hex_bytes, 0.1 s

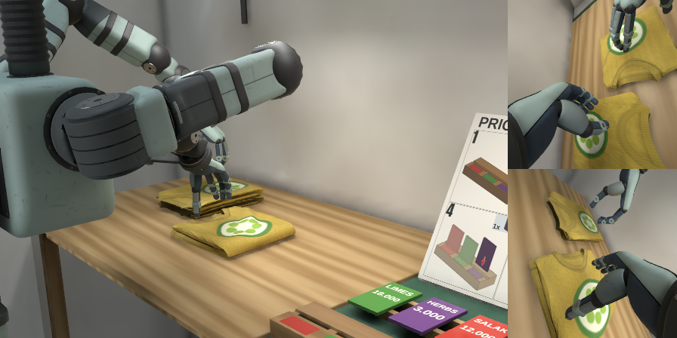R -114 387 1344, 3 100 8, 39 -8 92, 81, tips 12 -11 103, 18 88 105, 3 89 105, -11 90 102. L -130 350 1529, -22 97 7, -94 -23 24, 32, tips 13 -17 104, 18 -62 105, 3 -61 105, -10 -62 102. Base. Camera 465, -1 23 97, 100 5 0

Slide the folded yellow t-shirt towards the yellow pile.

7BE82C8198287EB8BE0008008008008008008008008008008008008007E68267F982882577A987800800800800800800800800800800800800800800800
